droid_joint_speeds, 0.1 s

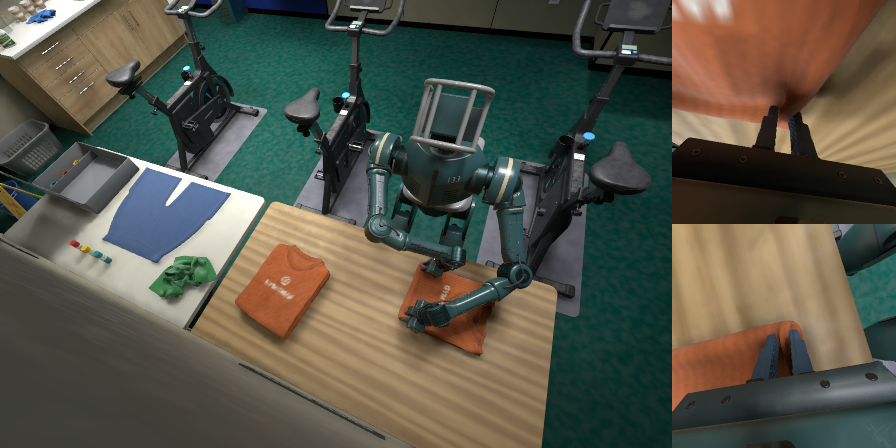R joints 82 -15 -109 85 91 -99 16, 295 54 823, -4 -46 -89, -100 8 0, 17. L joints 59 25 -66 75 -97 74 -53, 523 47 823, -3 -47 -88, 100 -6 0, 17. Torso joints 373. Base. Camera 869 80 2079, -43 -32 -85, -41 90 -13

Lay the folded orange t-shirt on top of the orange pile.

[0.01, 0.03, 0.00, 0.03, -0.01, 0.00, 0.00, 0.90, -0.01, 0.02, 0.00, 0.06, -0.01, 0.00, 0.04, 0.91, 0.000, 0.000, 0.000, 0.00]
